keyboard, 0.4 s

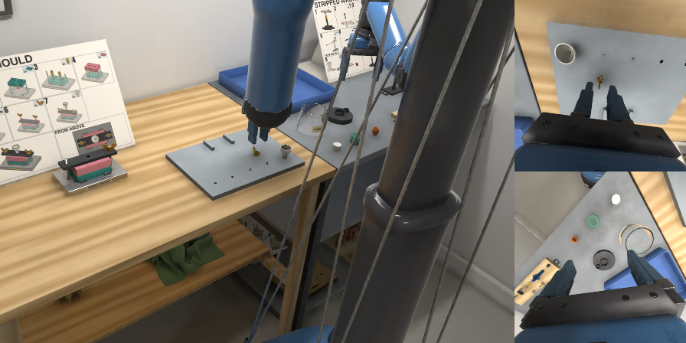R 369 646 1504, 0 100 0, -99 0 -16, 94. L 77 770 1309, 0 100 0, -83 -1 -55, 28. Base. Camera 844, 5 56 83, 100 -10 0

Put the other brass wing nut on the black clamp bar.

L> f25
